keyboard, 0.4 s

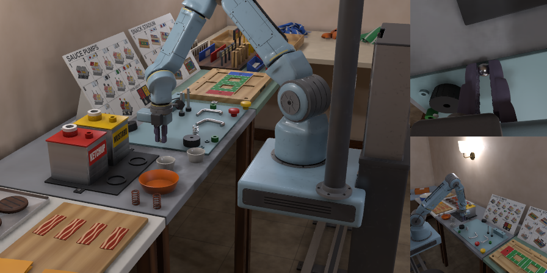R -136 650 1575, 0 100 1, -93 -1 37, 11. Base. Camera 688, 0 38 93, 100 1 0

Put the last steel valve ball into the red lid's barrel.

> a21 r62 s15 e11 x11
